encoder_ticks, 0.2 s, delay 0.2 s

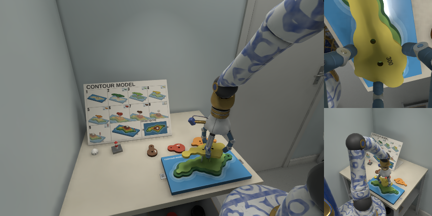R joints -54 12 -44 132 14 40 50, 373 74 107, 0 0 -100, 64 -77 0, 72, tips 0 -42 146, 40 23 146, -38 22 146. Torso joints 519. Base. Camera -49 376 529, 86 -21 -46, -23 -97 1
1431,2186,1544,3548,2202,2503,2620,72,0,-42,146,40,23,146,-38,22,146,519,0,0,2048

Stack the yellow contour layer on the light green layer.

1447,2207,1558,3557,2228,2480,2596,57,0,-22,141,13,8,138,-13,9,139,519,0,0,2048
